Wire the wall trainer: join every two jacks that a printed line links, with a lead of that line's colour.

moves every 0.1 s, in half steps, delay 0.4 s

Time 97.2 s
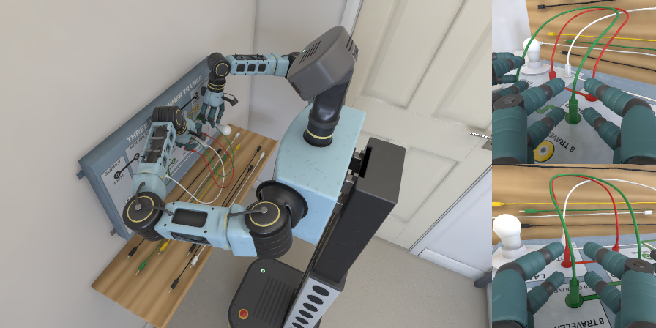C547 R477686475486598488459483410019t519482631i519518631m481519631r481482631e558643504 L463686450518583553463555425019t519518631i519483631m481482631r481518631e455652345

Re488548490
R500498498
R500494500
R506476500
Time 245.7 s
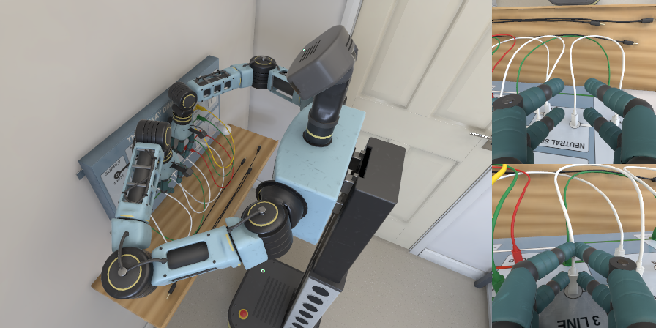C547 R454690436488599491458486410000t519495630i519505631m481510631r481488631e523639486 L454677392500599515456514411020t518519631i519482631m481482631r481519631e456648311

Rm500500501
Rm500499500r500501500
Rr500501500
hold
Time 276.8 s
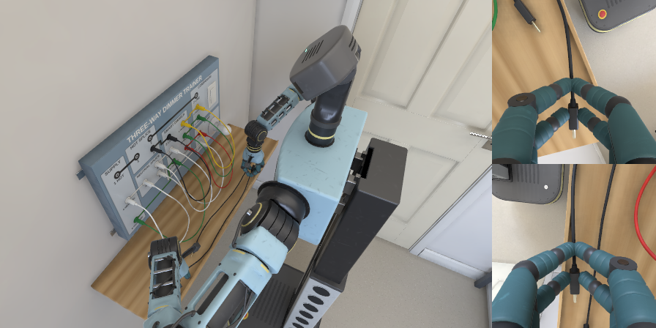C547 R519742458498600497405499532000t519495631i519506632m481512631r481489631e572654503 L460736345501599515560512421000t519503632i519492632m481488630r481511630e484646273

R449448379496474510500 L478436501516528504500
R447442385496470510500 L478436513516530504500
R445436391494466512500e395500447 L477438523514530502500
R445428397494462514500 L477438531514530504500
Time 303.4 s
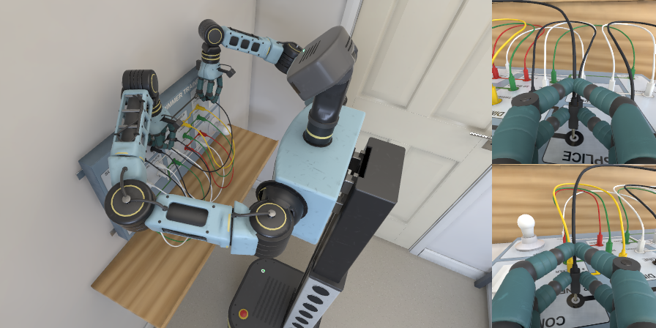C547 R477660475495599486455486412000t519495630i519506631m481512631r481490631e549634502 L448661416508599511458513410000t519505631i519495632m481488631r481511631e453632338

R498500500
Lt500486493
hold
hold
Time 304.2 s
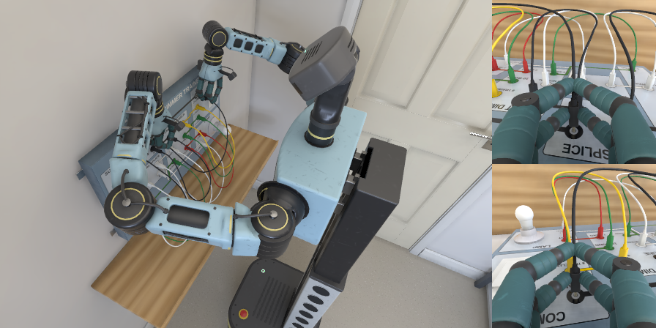C547 R476660476488599491456486411000t519495630i519506631m481512631r481490631e551634502 L447661417500599515458514410000t519505631i519495632m481488631r481511631e452632337

hold
hold
hold
hold
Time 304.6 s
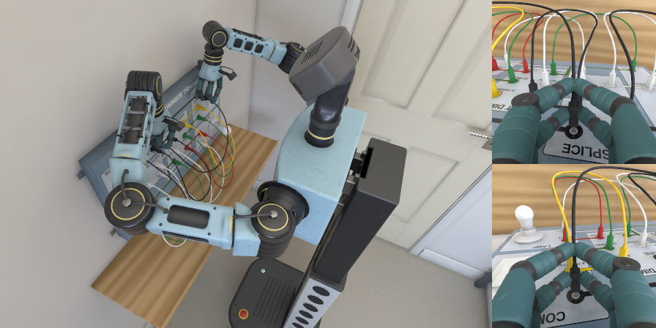C547 R476660476488599491456486411000t519495630i519506631m481512631r481490631e551634502 L447661417501599515458514410000t519505631i519495632m481488631r481511631e452632337

hold
hold
hold
hold
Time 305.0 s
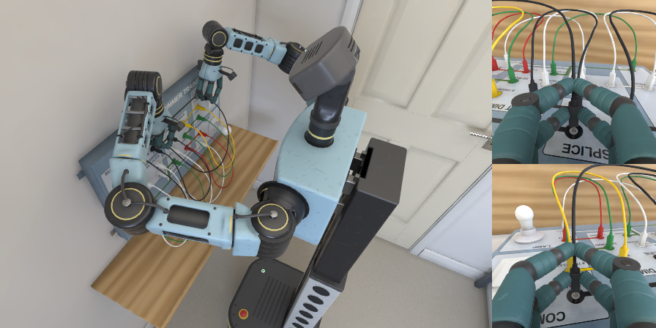C547 R476661476488599491456486411000t519495630i519506631m481512631r481490631e551634502 L447661417501599515458514410000t519505631i519495632m481488631r481511631e452632337

R492500502t500518490i500472482m500469483r500529483 L494498502t500480488i500532478m500528484r500471483
R488500504t500525484i500463471m500460472r500538472 L488500504t500473481i500541466m500537473r500462472
R484500506t500525483i500463470m500460471r500539471 L484500506t500472481i500541465m500538472r500462471
R482500508 L480500507r500462471
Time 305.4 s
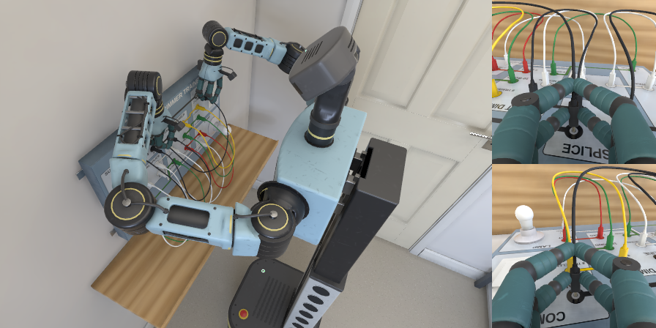C547 R476661476488599491456486411000t519495630i519506631m481512631r481490631e551634502 L447661417501599515458514410000t519505631i519495632m481488631r481511631e452632337

R482502508 L478500509r500462471
R484500508 L480498507
R484500508 L476498509
R480502507 L472500511
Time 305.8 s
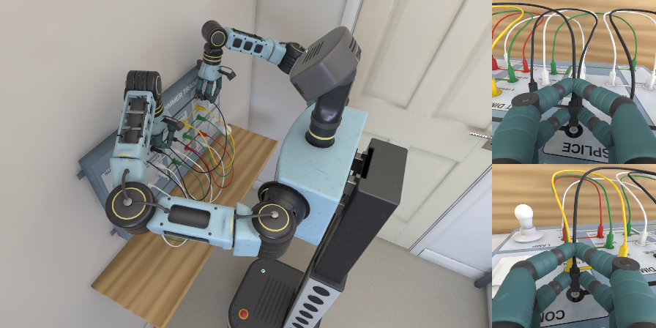C547 R475660476488599491456486411000t519496630i519505630m481511631r481490631e549634502 L446661417500599515458514410000t519504630i519495632m481489630r481510631e453632338

L472502511
R478504509
R474504511 L478504509
R470504513 L482504508
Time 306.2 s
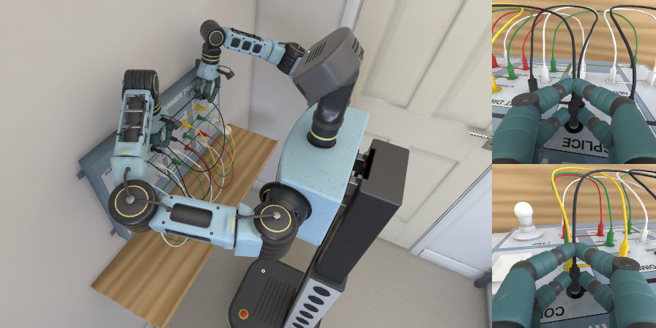C547 R474660477488599491456486411000t519496629i519505630m481511631r481490631e548634501 L444660418501599515458514410000t519504630i519495632m481489630r481510631e453632339

R470504513
hold
R482504508 L486504506
R492504504 L492504504
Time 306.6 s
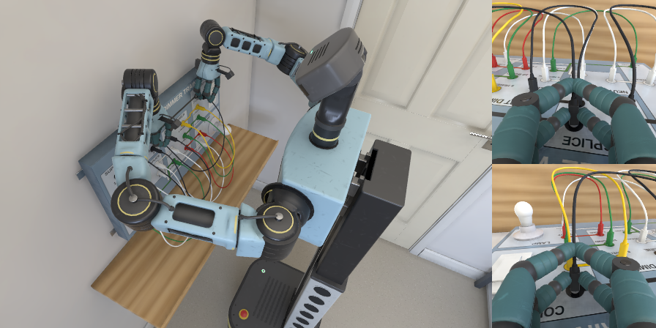C547 R474660477488599491456486411000t519496629i519505630m481511631r481490631e547634501 L444660418501599515458514410000t519504630i519495632m481489630r481511631e453632340

R498504500 L498504500
R502504498 L502502498
R502502498 L502502496
hold
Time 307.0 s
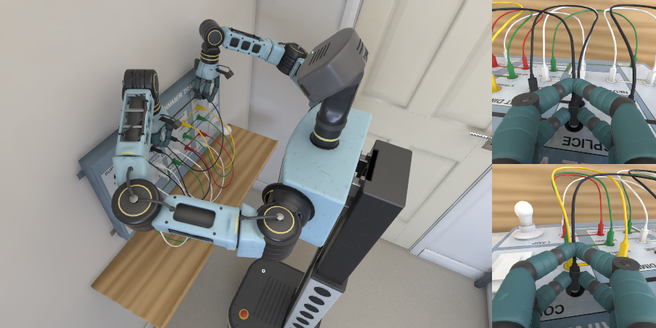C547 R474660477488599491456486411000t519496629i519505630m481511631r481490631e547634501 L444660418500599515458514410000t519504630i519495632m481489630r481510631e453632339

hold
hold
R502498498
hold
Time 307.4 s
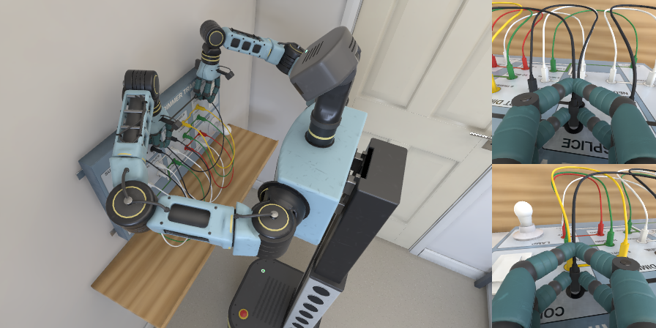C547 R474661477488599491456486411000t519496629i519505630m481511631r481490631e549634502 L445661417500599515458514410000t519504630i519495632m481489630r481510631e452632338

hold
L502498498
hold
Rt499518488i500470477m500466478r500533478 Lt500479487i500534474m500532479r500468479
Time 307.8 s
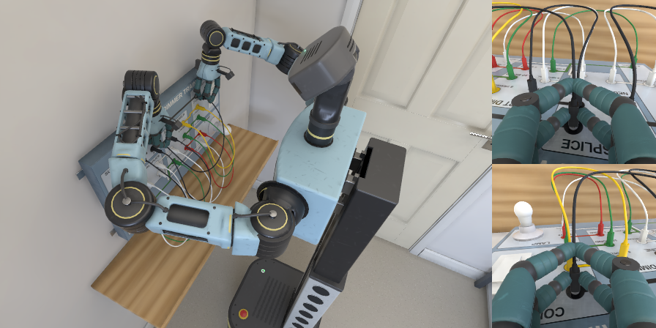C547 R474661477488599491456486411000t519496629i519505630m481512631r481490631e549634502 L445661417500599515458514410000t519504630i519495632m481489630r481510631e452632337

Rt499503497i500489492m500484492r500514492 Lt500496495i500513490m500514492r500486492
Rt500489501i500508499m500502499r500496499 Lt500511500i500492498m500497500r500503500
Rt500487502i500513501m500506500r500492500 Lt500513501i500487500m500493501r500507501
Rt500488502i500512502m500506500r500492501 Li500486501m500493501r500507501
Rt500494501m500505500r500494501 Li500492501r500506500
Rm500502500r500498500 Lm500498500r500502500
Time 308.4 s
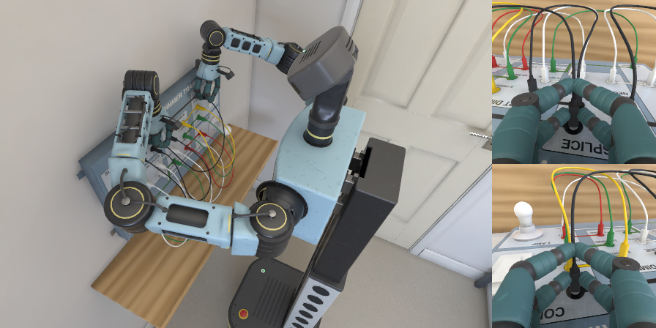C547 R474661477488599491456486411000t519494629i519505629m481512631r481489631e550634502 L445661417500599515458514410000t519506630i519495631m481488630r481511631e452632337

hold
Rt500501500r500501500
hold
hold
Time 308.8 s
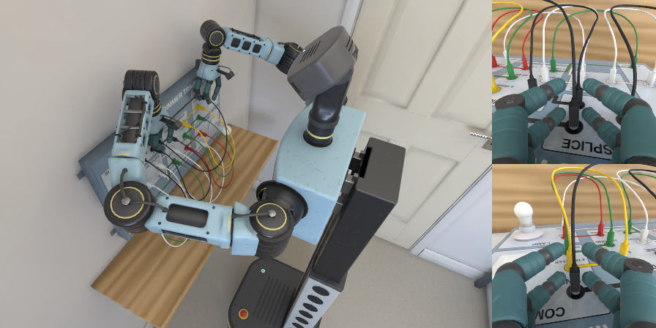C547 R474661477488599491456486411018t519482631i519517631m481518631r481482631e550634502 L445661417500599515458514410018t519517631i519483631m481482631r481518631e452632337

hold
R508502494
R514504490
R522506487
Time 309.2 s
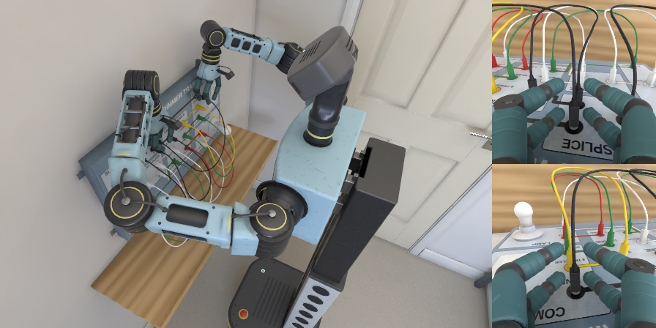C547 R474661477488599491456486411019t519482631i519518631m481518631r481482631e550634502 L445661417500599515458514410019t519518631i519482631m481482631r481518631e452632337

R526502487
R522500489
R514498492
hold
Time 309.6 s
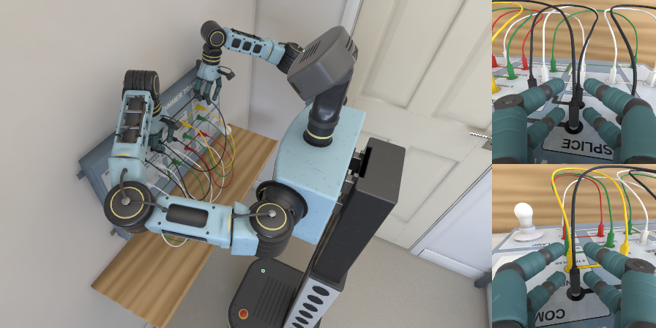C547 R476661476488599491456486411019t519483631i519518631m481518631r481482631e551635502 L445661417500599515458514410019t519518631i519482631m481482631r481518631e452632337

hold
hold
hold
hold
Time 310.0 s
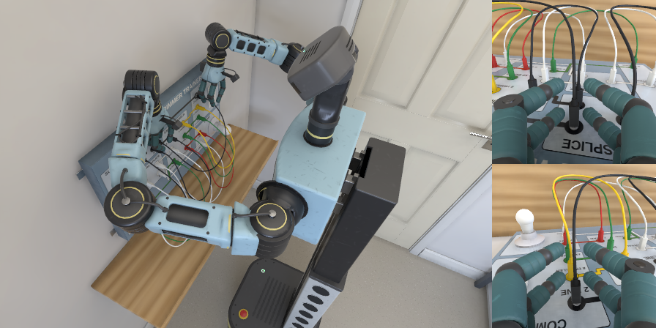C547 R479661475487599491456486411019t519483631i519518631m481518631r481482631e553635503 L445661417500599515458514410019t519518631i519482631m481482631r481518631e452632337

Rt500505500i500495500m500496500r500505500
hold
Rt500505500m500496500r500505500
Rt500505500i500495500m500496500r500505500
Rt500505500i500495500m500496500r500505500
Rt500505500i500495500m500496500r500505500
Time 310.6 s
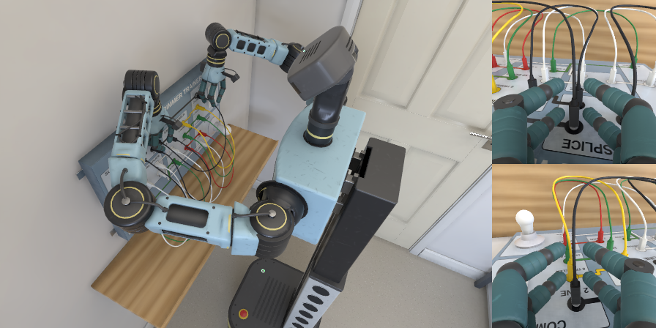C547 R479661475488599491456486411014t519485631i519516631m481517631r481484631e553635503 L445661417500599515458514410019t519518631i519482631m481482631r481518631e452632337

Rt500505500i500495500m500496500r500505500
Rt500504500i500495500m500496500r500505500
Rt500505500i500495500m500495500r500505500
Rt500506500i500494500m500495500r500506500
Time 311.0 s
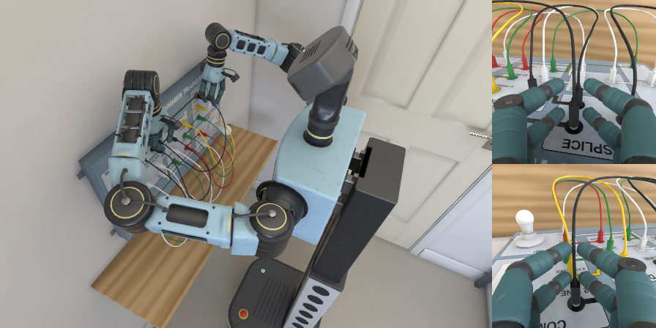C547 R479661475488599491456486411001t519492631i519509631m481512631r481491631e553635503 L445661417500599515458514410019t519518631i519482631m481482631r481518631e452632337

Ri500493499m500494499r500507499
Rm500492499
Rt500507497i500491496m500491497r500509496
Rt500517491i500476487m500476488r500524487
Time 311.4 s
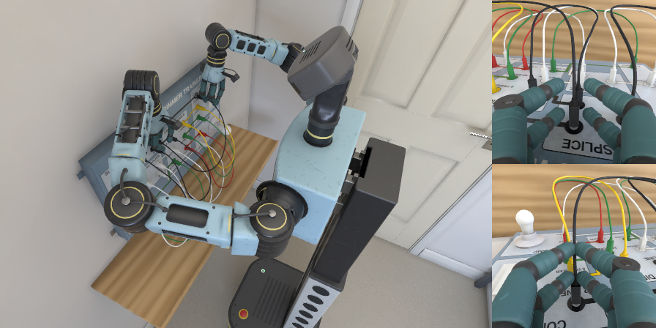C547 R479661475488599491456486411000t519495632i519508632m481510632r481493632e553635503 L445661417500599515458514410019t519518631i519482631m481482631r481518631e452632337

R500500500t500527482i500461471m500462473r500539471
R494500502t500535472i500452454m500452455r500548453
R488500504
R482500508
R476500511m500455458r500544456
R470500515t500532474
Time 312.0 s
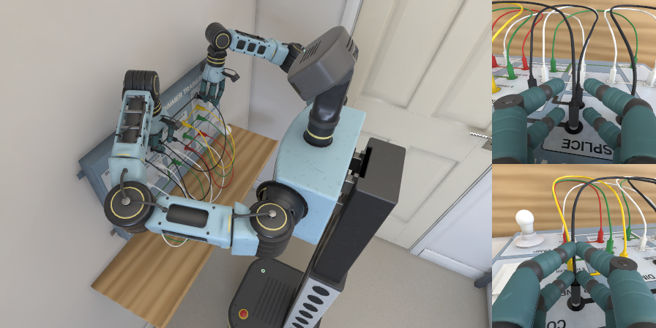C547 R479661475488599491456486411000t519497632i519507633m481510633r481494633e553635503 L445661417500599515458514410019t519518631i519482631m481482631r481518631e452632337

R466500517
R470502515i500452453
R482502512
R496504504
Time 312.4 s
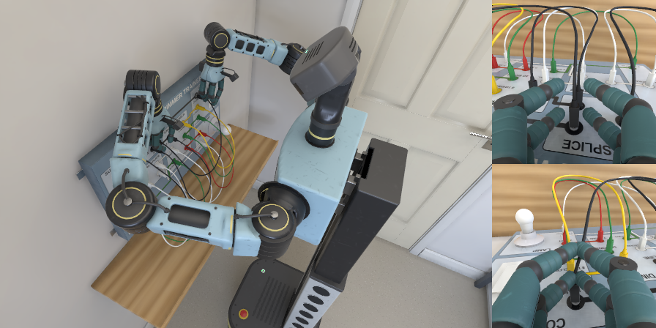C547 R478661475488599490456486411000t519499631i519507633m481507632r481497632e551635502 L446660417500599515458514410019t519518631i519482631m481482631r481518631e453632338

R506504500
R506502500
hold
R504500500
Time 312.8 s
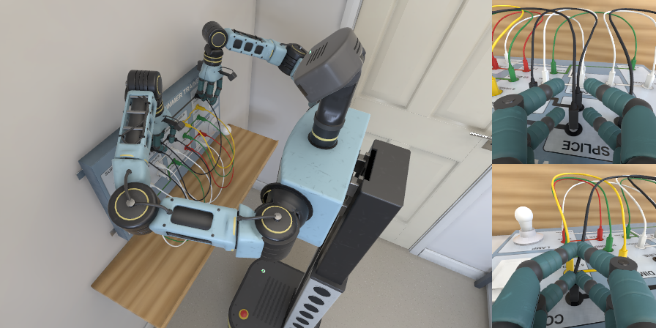C547 R477661475488599490456486411000t519499631i519507633m481507632r481497632e550635502 L446660416500599515458514410019t519518631i519482631m481482631r481518631e453632338

hold
hold
hold
hold
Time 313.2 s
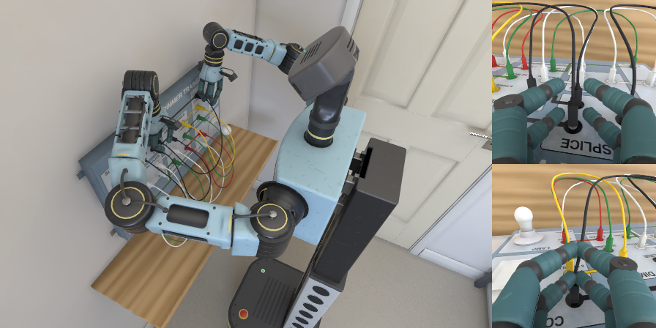C547 R477661475488599490456486411000t519499631i519507633m481507632r481497632e551635503 L444661417500599515458514410019t519518631i519482631m481482631r481518631e452632338

hold
hold
hold
hold
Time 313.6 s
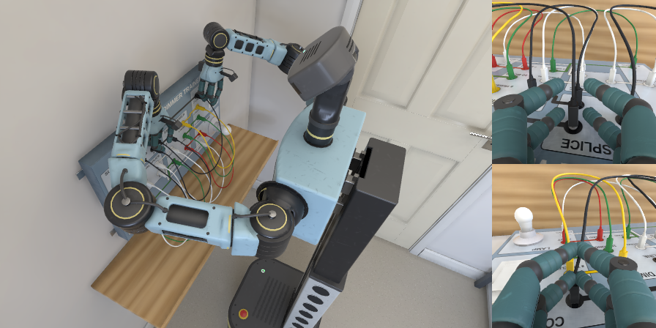C547 R477661475488599490456486411000t519499631i519507633m481507632r481497632e551635503 L445661417500599515458514410019t519518631i519482631m481482631r481518631e452632337

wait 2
Rt500532475i500453455m500456459
Rt500522484i500462469m500465472r500535471
Rt500502495i500486490m500488491r500510491
Rt500486500i500508498m500508499r500489499
Rt500486501i500511499m500511500r500485500
Rt500489501m500511500r500485500
Rm500507500r500492500
Rm500502500r500498500
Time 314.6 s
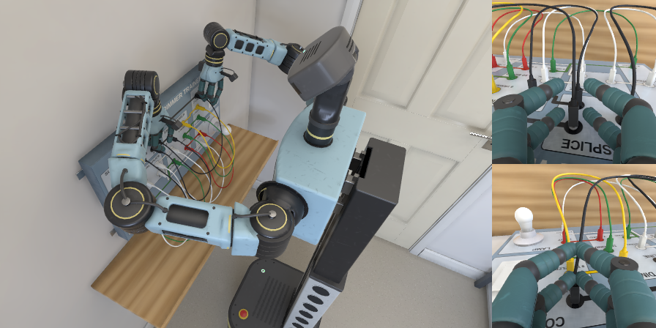C547 R477661475488599491456486411000t519494630i519507631m481509631r481494630e552635503 L445661417500599515458514410019t519518631i519482631m481482631r481518631e452632337

Rm500499500
hold
hold
hold
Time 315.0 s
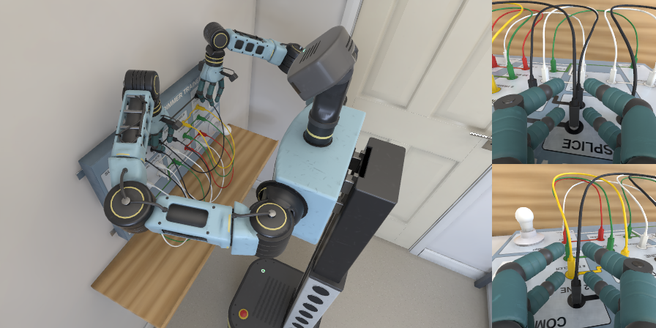C547 R477661475488599491456486411017t519483631i519517631m481519631r481481631e552635503 L445661418500599515458514410019t519518631i519482631m481482631r481518631e452632337

hold
L512502494
L524504493
L530504489
L530502487
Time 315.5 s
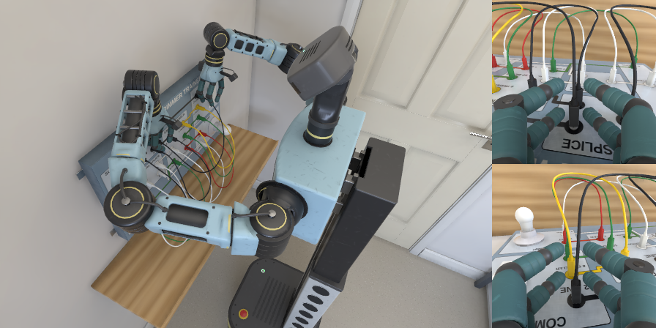C547 R477661475488599491456486411018t519483631i519517631m481518631r481482631e552635503 L445661418500599515458514410019t519518631i519482631m481482631r481518631e452632337

L520500489
hold
hold
L502500496
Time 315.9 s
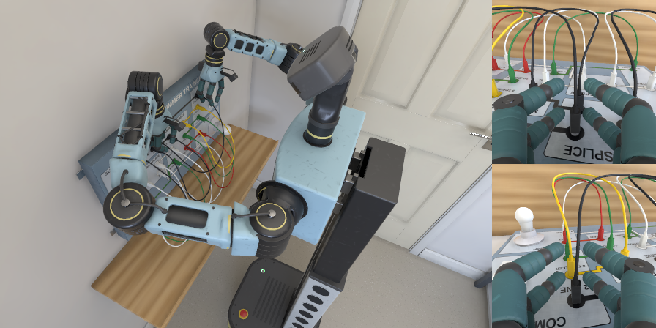C547 R477661475488599491456486411018t519483631i519517631m481518631r481482631e552635503 L448661417500599515458514410019t519518631i519482631m481482631r481518631e452633336

hold
hold
Lt500495500i500505500m500505500r500495500
L502498498
Lt500495500i500505500m500505500r500495500
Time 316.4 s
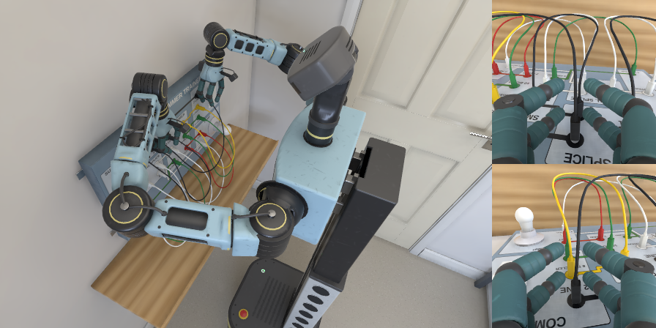C547 R477661475488599491456486411018t519483631i519517631m481518631r481482631e552635503 L450661416500599515458514410019t519518631i519482631m481482631r481518631e452633335

Lt500495500i500505500m500505500r500495500
Lt500495500i500505500m500505500r500495500
Lt500495500i500505500m500505500r500495500
Lt500495500i500505500m500505500r500495500
Lt500495500i500505500m500505500r500494500
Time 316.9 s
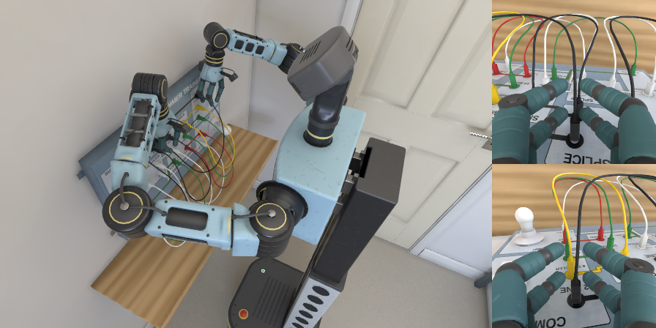C547 R477661475488599491456486411018t519483631i519517631m481518631r481482631e552635503 L450661416500599515458514410010t519513631i519487631m481486631r481514631e452633335

Lt500495500i500506500m500505500r500493499
Lt500494500i500506500m500506500r500492499
Li500507499m500507499r500497498
Lt500493497i500510496m500509496r500489496
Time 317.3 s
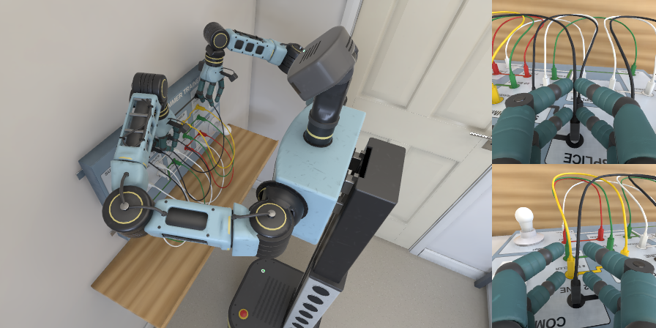C547 R477661475488599491456486411018t519483631i519517631m481518631r481482631e552635503 L450661416500599515458514410000t519507631i519492631m481491631r481510632e452633335

Lt500482490i500527485m500526486r500472485
Lt500472481i500541468m500539470r500457469
L498500500t500466473i500548453m500547455r500450454
L494500502
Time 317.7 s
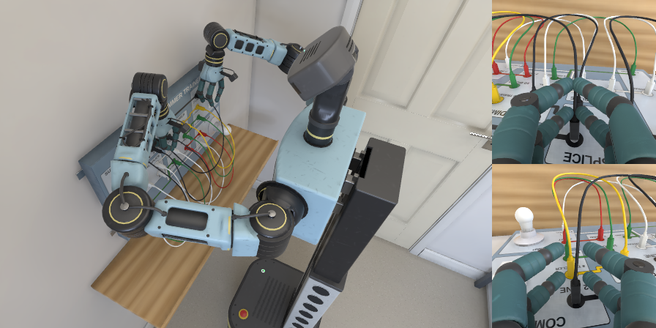C547 R477661475488599491456486411018t519483631i519517631m481518631r481482631e552635503 L450661415500599515458514410000t519505633i519492633m481492633r481510633e452633335

L488500506
L480500509
L474500511
L466502515
L464502515
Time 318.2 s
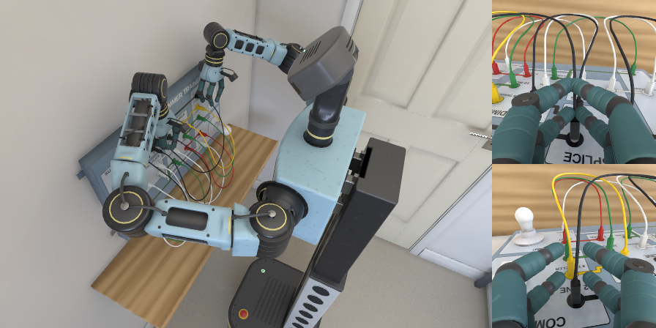C547 R477661475488599491456486411018t519483631i519517631m481518631r481482631e552635503 L450661416500599515458514410000t519502631i519493633m481495632r481507632e452633336

hold
L482504508m500545456
L496504500
L504504496
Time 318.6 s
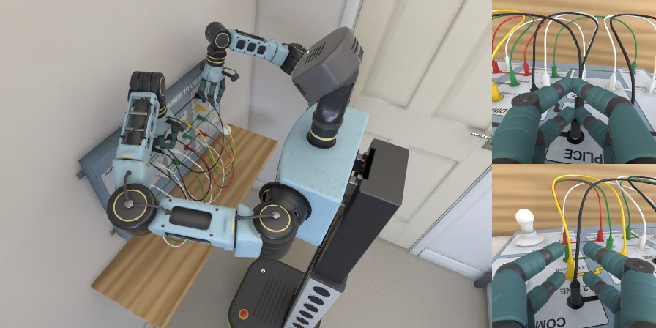C547 R478661475487599491456486411018t519483631i519517631m481518631r481482631e551635502 L448661416501599515458514410000t519502631i519493633m481495632r481507632e453633337

hold
L502504498
hold
hold
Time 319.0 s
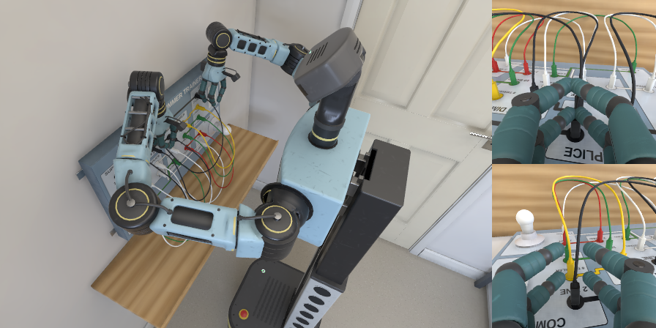C547 R479661474487599491456486411018t519483631i519517631m481518631r481482631e551635502 L448661416500599515458514410000t519502631i519493633m481495632r481507632e453633338

hold
hold
hold
hold
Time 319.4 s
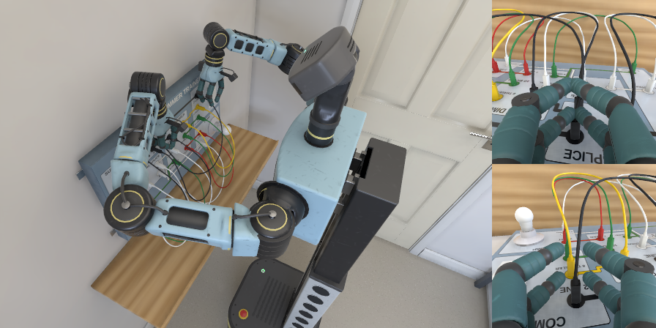C547 R477661475488599491456486411018t519483631i519517631m481518631r481482631e551635503 L449661416500599515458514410000t519502631i519493633m481495632r481507632e452633336

hold
hold
hold
hold
L500500498
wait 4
Lt499471477i500546457m500543460r500455459
L500500500t499485489i500530478m500527480r500471479
Lt500507498i500502494m500500496r500498495
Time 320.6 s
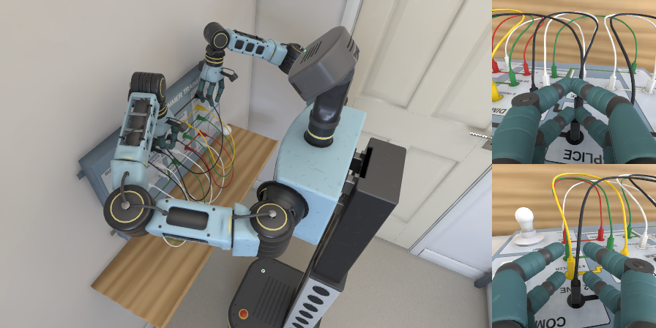C547 R477661475488599491456486411018t519483631i519517631m481518631r481482631e552635503 L449661416500599515458514410000t519502631i519493633m481495632r481507632e452633336

Lt500515500i500489498m500488499r500511498
Lt500513501m500487499r500511499
Li500489501m500487500r500512500
Lm500494501r500510501
Lm500499500r500502500
Li500499500m500501501r500499501
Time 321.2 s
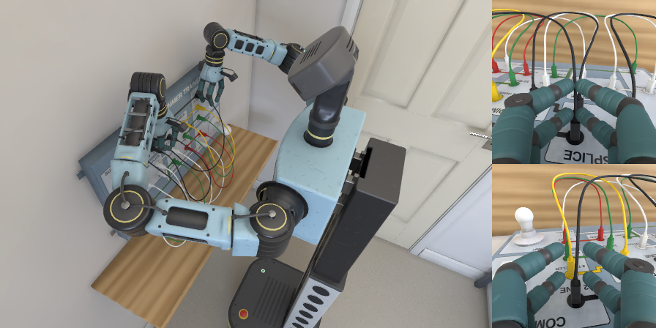C547 R477661475488599491456486411018t519483631i519517631m481518631r481482631e552635503 L449661416500599515458514410006t519512630i519490630m481490630r481511630e452633336

hold
Lr500498500
L500498498r500499500
L500488496
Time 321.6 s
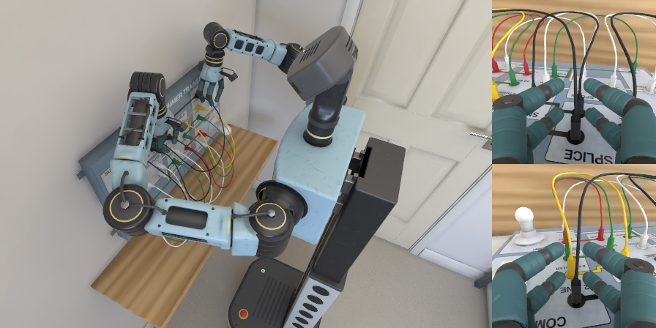C547 R477661475488599491456486411018t519483631i519517631m481518631r481482631e552635503 L448661416500599515458514410019t518517631i519482631m481481631r481520631e452633336

L504470492
L508462488e502474498
L508470490
hold
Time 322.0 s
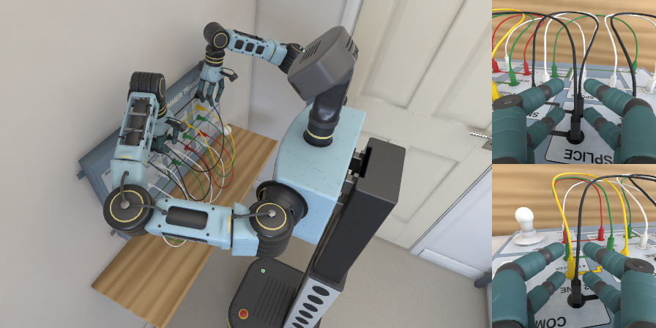C547 R477661475488599491456486411018t519483631i519517631m481518631r481482631e552635503 L448661416500599515458514410019t518517631i519482631m481482631r481519631e452633336

hold
hold
hold
R508492494t500489500i500511500m500511500r500489500 L506494490t500511500i500490500m500490500r500510500
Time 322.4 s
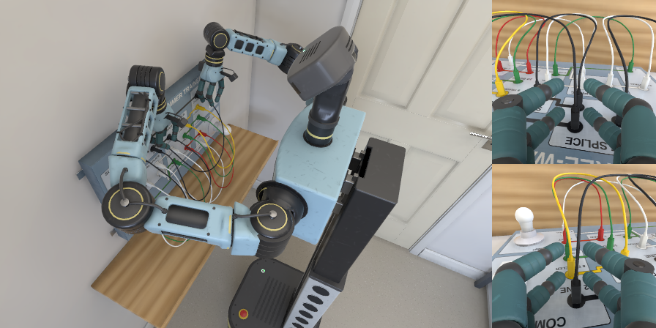C547 R477661475488599491456486411018t519483631i519517631m481518631r481482631e552635503 L449656415500599515458514410019t518517631i519482631m481482631r481518631e453630336

R520484491t500479500i500521500m500520500r500480500 L515490478t500521500i500480500m500480500r500520500
R542472485m500519500 L529484457r500518500e501482460
R565466480t500489500 L544482437e502480440
R583470476 L554486421e504484426
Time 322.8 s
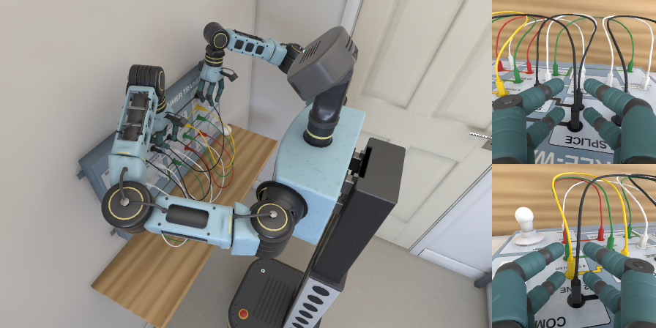C547 R477661475488599491456486411022t519480631i519519631m481519631r481481631e552635503 L449656415500599515458514410023t518520631i519480631m481480632r481520631e453630335

R593480474 L560494414t500501500
R597494476 L562506412
R597502478 L562512414
R591506480 L558514419
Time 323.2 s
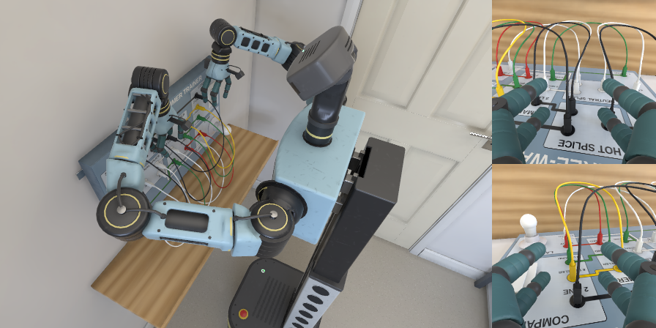C547 R486657473487599491456486411059t519462631i519537631m481537631r481463631e558634504 L455653407500599516458514410059t518538631i519463631m481463631r481537631e453627327

R582504482 L552512427
R562502486 L539508443
R544502489 L527506461
R524502493 L515502478
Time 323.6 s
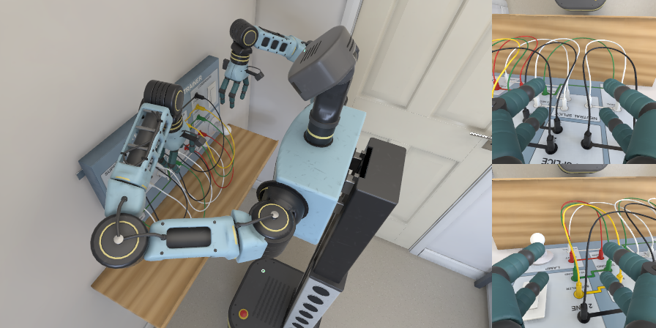C547 R501656469487599491456486411059t519462631i519538631m481538631r481463631e571634506 L465655393499599516458514410060t518538631i519462631m481462631r481538631e454629314

L506502490
hold
hold
hold
